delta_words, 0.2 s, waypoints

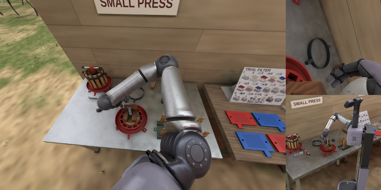R -107 517 325, 35 93 -1, 5 0 100, 34, tips 13 15 105, 20 62 106, 6 62 105, -8 35 49. Base. Head -40 52. Camera 712, 0 79 61, 100 0 0

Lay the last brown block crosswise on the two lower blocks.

R right 11 up 15 away 45 ccw 10 open 2t500499500i500502500m500502500r500498505 B500500500
